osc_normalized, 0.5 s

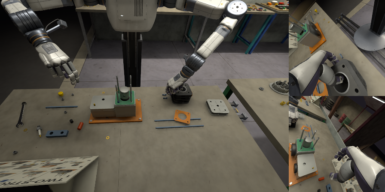R 544 -257 272, 12 12 -99, 70 69 17, 51, tips 15 13 125, 24 80 126, 6 80 126, -10 40 66, -21 40 60. L 422 246 57, 0 25 -97, 2 97 25, 44, tips 15 -17 124, 23 -76 125, 6 -76 126, -10 -40 66, -22 -39 60. Base. Camera 992 -19 626, -69 10 -72, 9 99 5

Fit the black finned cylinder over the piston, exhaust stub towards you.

[0.000, 0.000, 0.000, 0.000, 0.000, 0.000, -0.07, 0.000, 0.000, 0.000, 0.000, 0.000, 0.000, 0.000, 0.000, 0.000, 0.000, 0.000, 0.000, 0.000, 0.000, 0.000, -0.002, -0.001, -0.024, 0.000, 0.000, 0.000, 0.30, -0.001, -0.039, 0.000, 0.000, 0.032, 0.000, 0.000, 0.039, 0.000, 0.000, 0.000, 0.000, 0.000, 0.000, 0.000, 0.000, 0.000, 0.000]
